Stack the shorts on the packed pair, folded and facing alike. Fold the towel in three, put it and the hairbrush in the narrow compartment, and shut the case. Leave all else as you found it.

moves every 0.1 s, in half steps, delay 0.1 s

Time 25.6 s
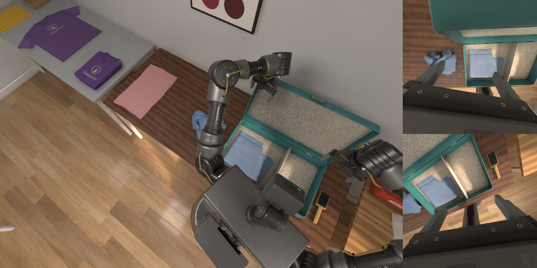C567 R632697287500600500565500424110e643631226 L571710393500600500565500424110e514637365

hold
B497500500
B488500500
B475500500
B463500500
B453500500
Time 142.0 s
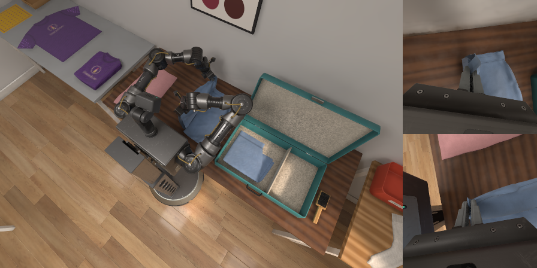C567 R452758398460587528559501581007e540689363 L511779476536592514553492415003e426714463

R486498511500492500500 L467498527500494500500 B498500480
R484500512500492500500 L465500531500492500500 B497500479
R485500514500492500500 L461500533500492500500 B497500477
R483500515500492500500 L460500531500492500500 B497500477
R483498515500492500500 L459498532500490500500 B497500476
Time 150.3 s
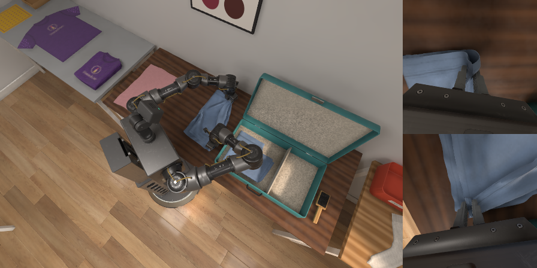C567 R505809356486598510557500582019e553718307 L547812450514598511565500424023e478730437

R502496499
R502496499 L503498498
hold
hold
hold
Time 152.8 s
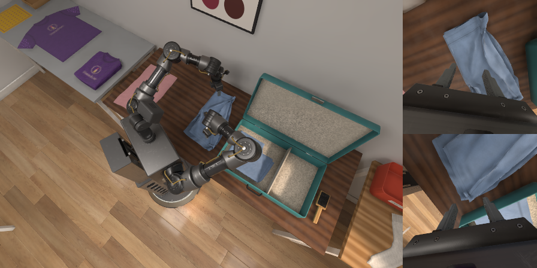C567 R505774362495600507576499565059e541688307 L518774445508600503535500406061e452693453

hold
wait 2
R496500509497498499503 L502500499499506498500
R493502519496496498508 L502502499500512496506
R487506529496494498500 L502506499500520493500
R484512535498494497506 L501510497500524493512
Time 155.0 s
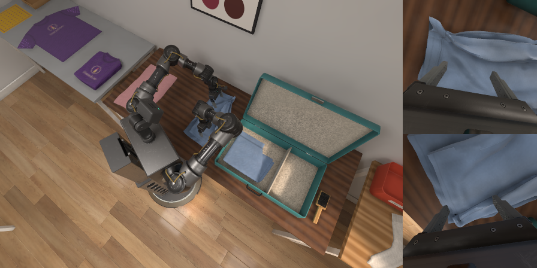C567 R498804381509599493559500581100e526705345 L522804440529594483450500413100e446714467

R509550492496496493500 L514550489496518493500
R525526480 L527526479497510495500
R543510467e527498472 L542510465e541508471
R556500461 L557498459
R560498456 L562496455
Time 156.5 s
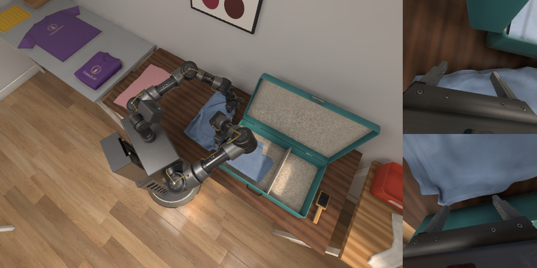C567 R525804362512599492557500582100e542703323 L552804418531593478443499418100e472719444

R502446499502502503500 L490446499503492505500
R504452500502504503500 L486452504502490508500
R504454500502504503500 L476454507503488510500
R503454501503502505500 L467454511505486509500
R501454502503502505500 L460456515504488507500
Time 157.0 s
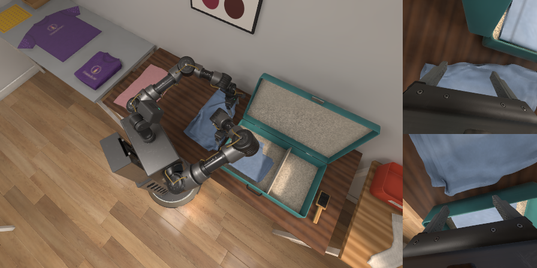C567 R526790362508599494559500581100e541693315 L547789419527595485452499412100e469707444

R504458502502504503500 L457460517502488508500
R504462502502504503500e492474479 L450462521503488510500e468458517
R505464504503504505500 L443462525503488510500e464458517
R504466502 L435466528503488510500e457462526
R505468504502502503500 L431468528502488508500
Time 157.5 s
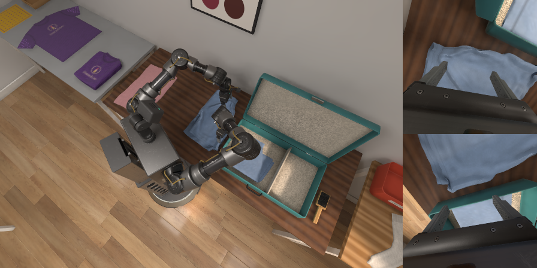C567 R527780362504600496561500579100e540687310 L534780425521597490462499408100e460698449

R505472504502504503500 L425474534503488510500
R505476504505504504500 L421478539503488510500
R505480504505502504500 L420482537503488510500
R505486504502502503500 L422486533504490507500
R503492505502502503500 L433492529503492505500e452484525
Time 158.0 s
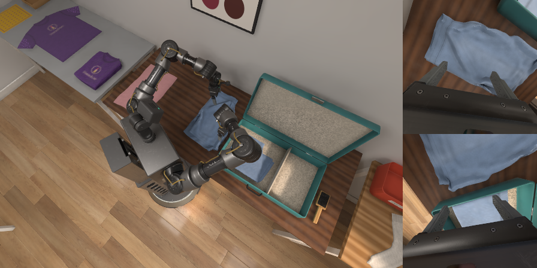C567 R528775363501600499563500578100e540685307 L516774433516599495471499404100e449693456

R503496505 L449496524501494506500
L471498513500496504500
hold
hold
hold
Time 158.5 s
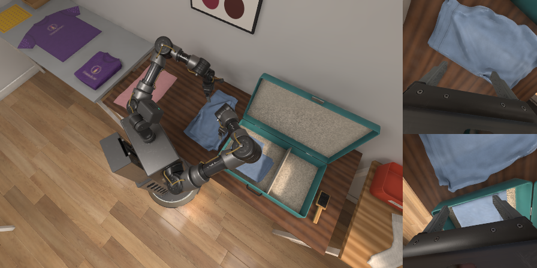C567 R528774364500600500563500577100e540685306 L507774437514599496474500403100e441691461

hold
R497504514 L493506492500504500500
R494512529501500502496 L486512485500506500497
R492520549502498503500 L478522476501510502500
R491528559502496503493 L474528469501514502500
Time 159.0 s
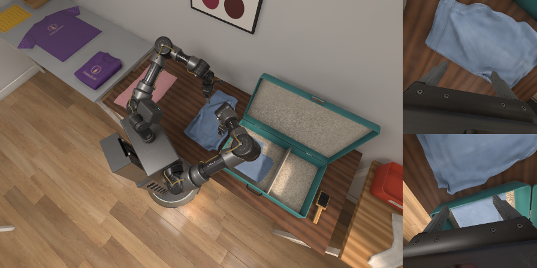C567 R527776369499600500563501578100e539687311 L505776434513599496471500404097e441692461

R490536565505496504500 L472536465501518502497
R490540565505496504497 L472540465499518503494
R491544562505496504500e492532552 L474544464499518503500
R490546557505496504500 L476546468501520502497
R493550551505496504500 L478550471501520502500
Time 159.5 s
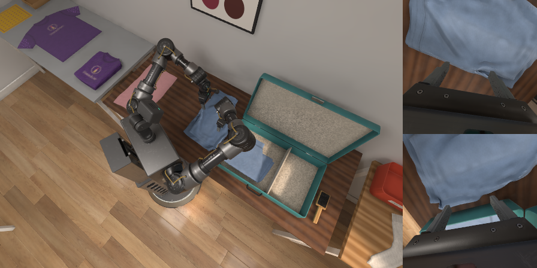C567 R525786385495600503560501580090e537696325 L498786425511599495456500410088e443696462

R494552544505496504495 L480552475501518502497
R496554535505496504500 L484554477501518502500e521526499
R497556530505496504500 L487554482501516502500e521528499
R497558523 L488560484499512503500e522536501
R498562520 L492564486e521544504
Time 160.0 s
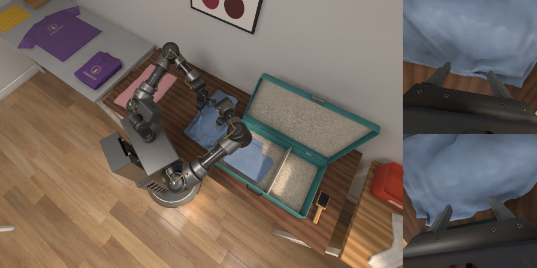C567 R524800394491599506557501582085e537707333 L494800420508599494443500418085e448704463

R499564514 L495564491e520544502
R500564512 L496562493e518544503
R501552506 L497552495e516536500
R501538502 L498538497e512530500
R500520500 L498520497e504516502
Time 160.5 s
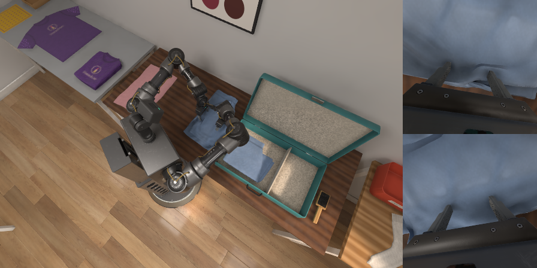C567 R524814397491599506557500582085e537717337 L493814419508600494443500418085e453714463

R498506501
hold
L500504500
R500502500
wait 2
R500502500500500500490 L500504500500500500490
L500504500500500500490
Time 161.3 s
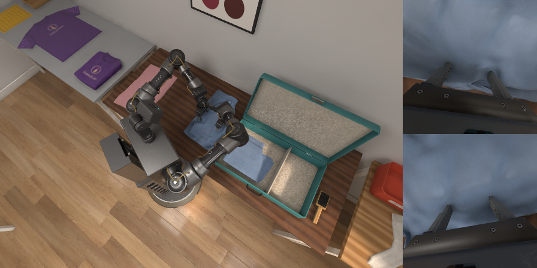C567 R524815397492599506558500582085e537718337 L493815418508600494443500418085e453715463

L500504500498500501490
hold
hold
L499504498
R500502500498500501490 L499504498500500500492
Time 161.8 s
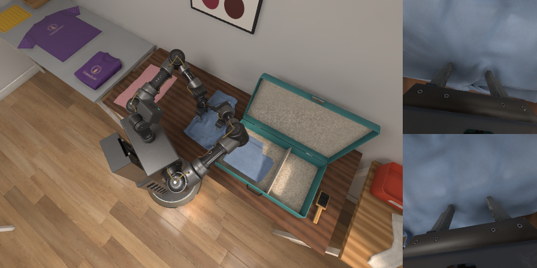C567 R524815397492599506557500582076e537718337 L493815418508599494443500418075e453715463

R500502500498500501490
hold
hold
R500504500500500500493 L500504500498500501490
L500504500498500501490
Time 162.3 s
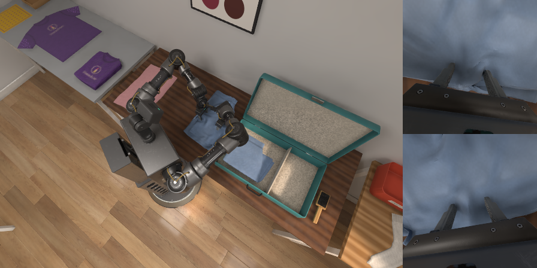C567 R524815397491599506557500582066e537718338 L493815418509599495443501418067e453715463

hold
hold
R499502498500498500490 L500504500500498500492
R499504498500498500490
L499504498498500501500
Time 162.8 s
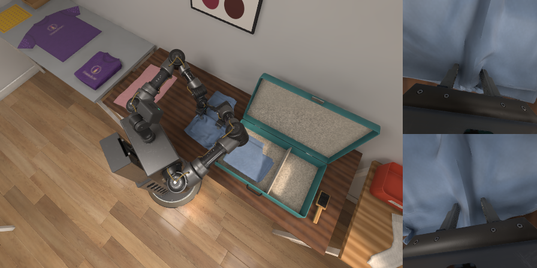C567 R524815397492599506557500582050e537718337 L493815418509599495444501417051e453715463

hold
hold
hold
R500504500498500501492 L500504500500500500490
L500506500500500500490
hold
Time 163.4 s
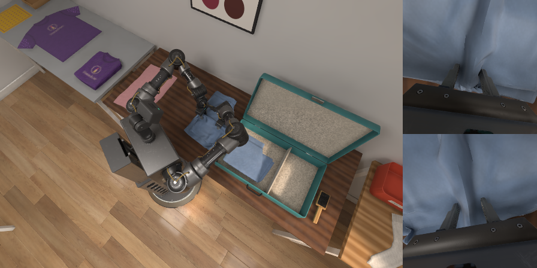C567 R524815397492600505557500582042e537718338 L493815418509599495443501418041e453715463

R500504500501500502500 L500504500498500501500
R500504500501500502490 L500504500498500501491
R499504498500500500490 L500506500
hold
hold
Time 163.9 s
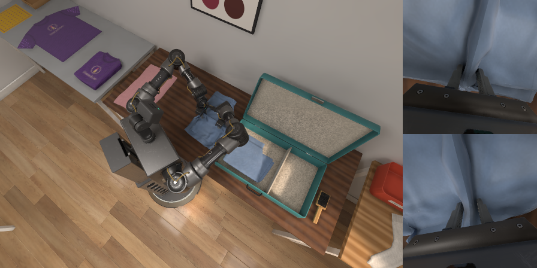C567 R524815397492599506557500582032e537718337 L493815418509599494443500418033e453715463

hold
R500504500498500501492 L499506498498500501490
L499506498498500501490
hold
hold
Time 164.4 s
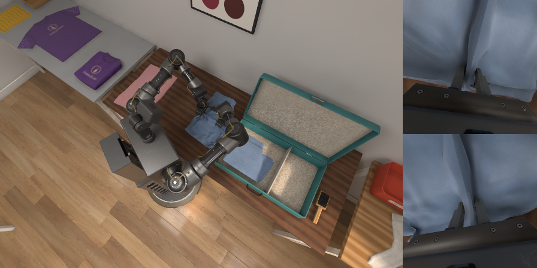C567 R524815397492599506557500582025e537718338 L493815418509599494443500418025e453715463

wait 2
R501500502 L501500502500500500500
hold
R500502500
L500502500
hold
R500502500500500500490 L500502500500500500490
L500502500500500500490
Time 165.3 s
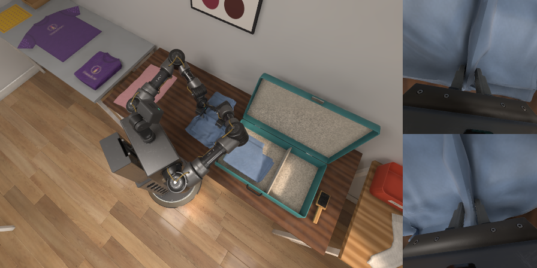C567 R524815397492599505557500582025e537718338 L493815418509599494443500418022e453715463

hold
hold
hold
hold
R502502499500500500491 L501502502500500500493
hold
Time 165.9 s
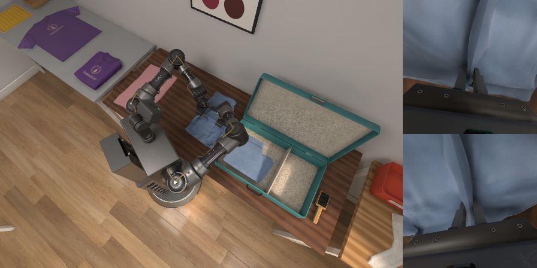C567 R524815397492599506557500582015e537718338 L493815418509599494443500418015e453715463

hold
R500502500
R500502500500500500493 L501502502500500500495
L501502502500500500495
hold
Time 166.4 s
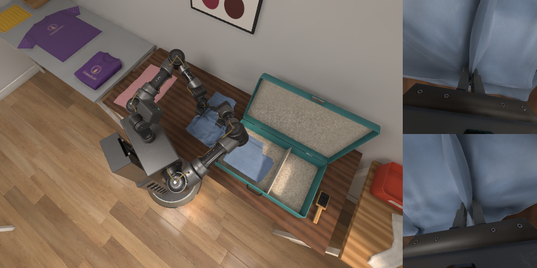C567 R524815397492599506557500582014e537718338 L493815418509599494443500418007e453715463

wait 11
R500494500 L501496502
R500484500 L501486502
R502474499 L500474500
R502466499500500500495 L498464501
R500458500500500500495 L498458501
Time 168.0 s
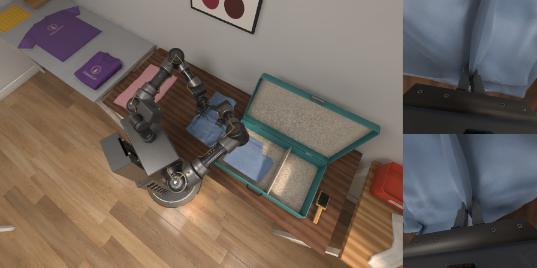C567 R524810397492599506557500582010e537715337 L493810418509599494443500418007e452712463

R500454500500500500495 L498456501
R502454499 L499456498
R502454499 L499454498
R501456497 L500454500
R501456497 L498454501e485464495
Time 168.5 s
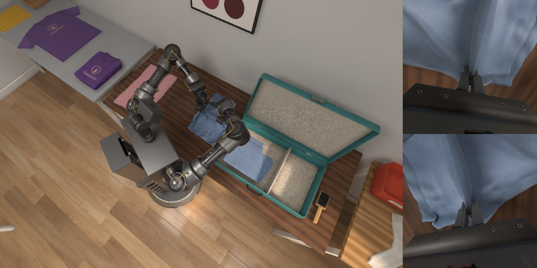C567 R524799397492599506557500582009e536707335 L493799418509599494443500418007e448704463

R500454500 L498456501e484464496
R500454500 L498456501e486466492
R502458499 L498458501
R502462499 L498460501
R502468499 L497470499
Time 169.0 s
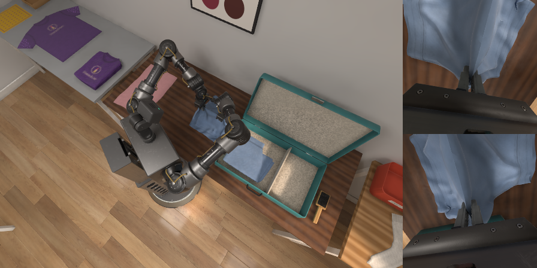C567 R524788397492599506557500582009e534701333 L493788418509599494443500418007e444696461

R502476499 L500478500
R502486499 L498488501
L500494500
hold
hold
hold
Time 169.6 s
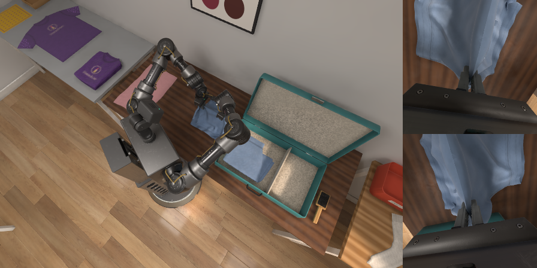C567 R524785397491599506557500582009e534699332 L493785418509599494443500418007e443694461

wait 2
R499496498e497490502 L498496501
R499484498e497478502 L498484501e500482500
R502468499e497464502 L498468501e502466499
R502454499e498454501 L499452498e499454498
R501442497e497448499 L499442498e496448498
R499444498e497450499 L500444500e496450498
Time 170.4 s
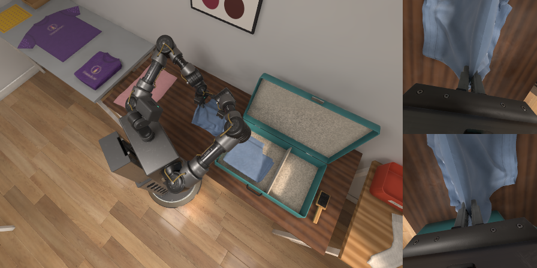C567 R524779397491599506557500582009e533692332 L493779418509599494443500418007e443688461

R500454500e498456501 L498454501e499456498
R500460500e499458503 L498460501e502458499
R502458499e498456501 L500458500e502456499
R502458499e500458500 L499460498e502458499
R501466497e501464502 L499466498e504464500
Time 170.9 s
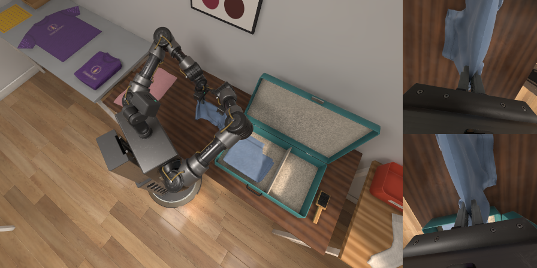C567 R524766397492599506557500582009e533678332 L493766419509599494443500418007e443674461

R499482498e502478503 L497482499e505478501
hold
hold
hold
hold
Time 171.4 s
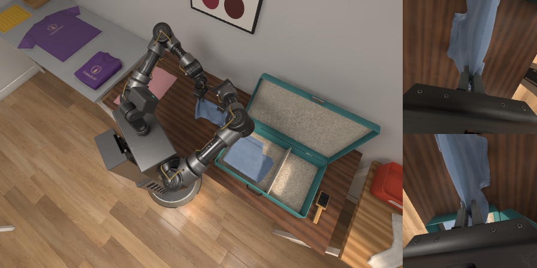C567 R524763397491599506557500582009e533675332 L493763418509599494443500418007e443671461

hold
hold
hold
R502488499 L498488501
R502474496 L497474499
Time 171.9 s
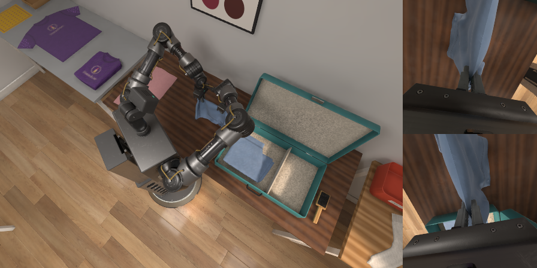C567 R524763397491599506557500582009e533675332 L493762418509599494443500418007e443671461

R503456493 L495456499
R504442491 L493444497
R505434490 L493434500
R505434490 L491436501
R506436491 L492436502e475458485
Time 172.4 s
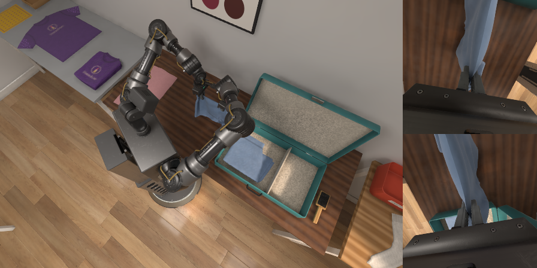C567 R524750396491599506557500582009e531667329 L492750418510599494443500418007e438664459

R508436490 L492436502502498503500
R510434489 L491434501
R511434487 L489436502
R511434487 L488436503
R511438487 L487440506
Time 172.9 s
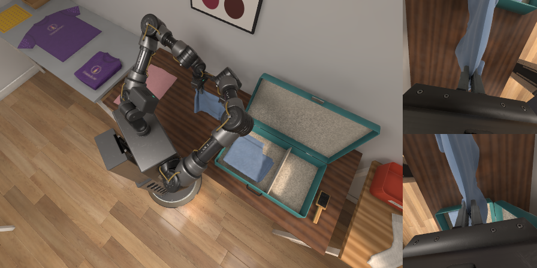C567 R525734394491599507557500582007e526658326 L492734417510599494443500418007e432655455

R512448488e471462492 L487450506
R513464490e473468493 L487466506
R513480490e482478497 L490482506
hold
hold
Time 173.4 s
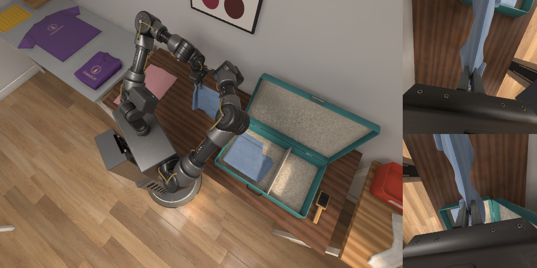C567 R524725393490599507557500582007e522652325 L491724417510599493443500418007e429651453

hold
hold
hold
hold
L490500506
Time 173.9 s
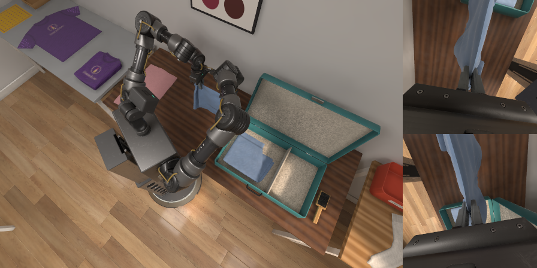C567 R525725393490599507557500582007e522652325 L491725417510599493443500418007e430651453

R512500493
hold
hold
hold
hold
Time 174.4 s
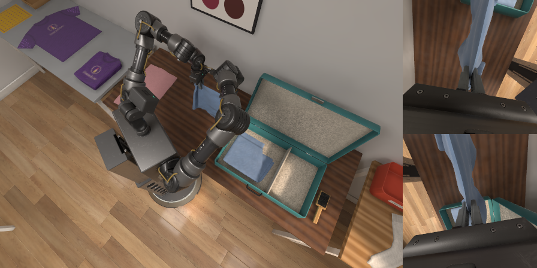C567 R525725394490599507557500582007e522652325 L491724417510599493443500418007e429651453

hold
hold
hold
hold
hold
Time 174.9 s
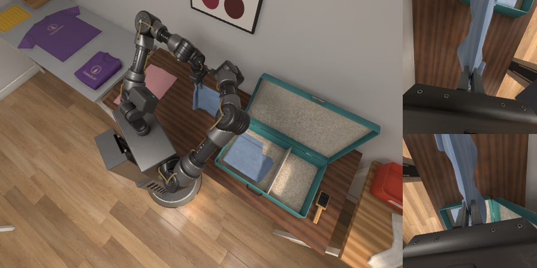C567 R525725394490599507557500582007e522652325 L491724417510599493443500418007e429651453

hold
hold
hold
hold
hold
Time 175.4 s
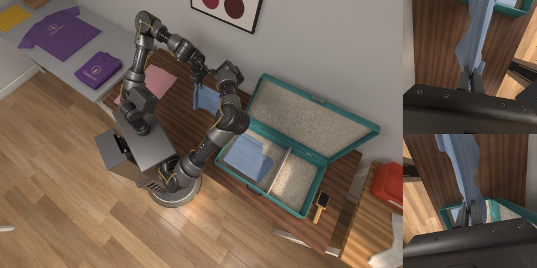C567 R525725394490599507557500582007e522652325 L491724417510599493443500418007e429651453

hold
hold
hold
hold
hold
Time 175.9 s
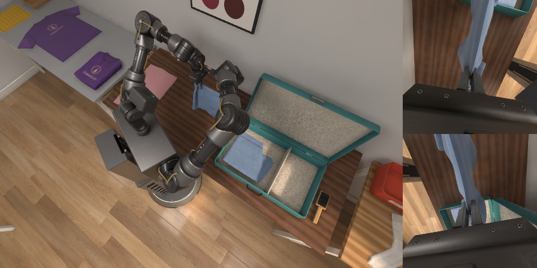C567 R525725394490599507557500582007e522652325 L491724417510599493443500418007e429651453

hold
hold
hold
hold
hold
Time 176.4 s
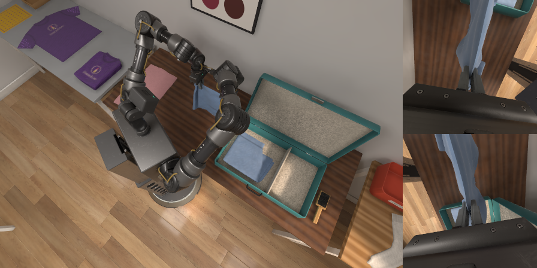C567 R525725394490599507557500582007e522652325 L491724417510599493443500418007e429651453

hold
hold
hold
hold
hold
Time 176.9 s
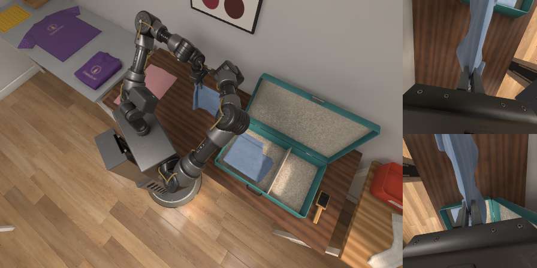C567 R525725394490599507557500582007e522652325 L491724417510599493443500418007e429651453

hold
hold
hold
hold
hold
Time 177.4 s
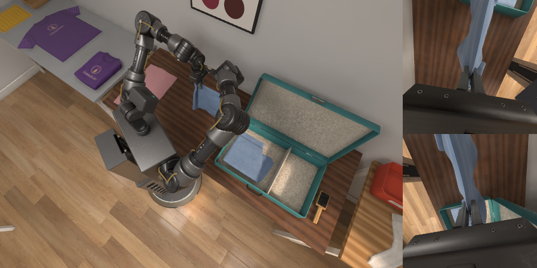C567 R525725394490599507557500582007e522652325 L491724417510599493443500418007e429651453

hold
hold
hold
hold
hold
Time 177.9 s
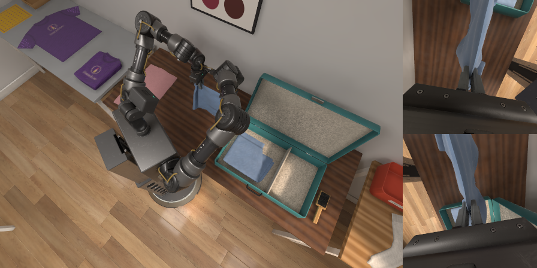C567 R525725394490599507557500582007e522652325 L491724417510599493443500418007e429651453

hold
hold
hold
hold
hold
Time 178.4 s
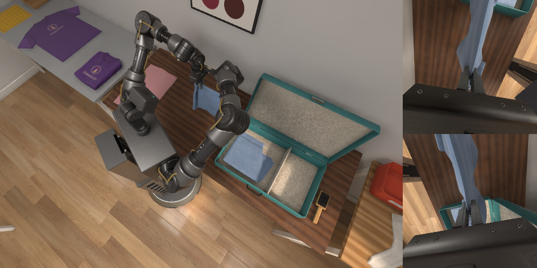C567 R525725394490599507557500582007e522652325 L491724417510599493443500418007e429651453

hold
hold
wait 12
R509500495 L492502507
R507502496497502495500 L496504505504500507500
R505502497 L498504504
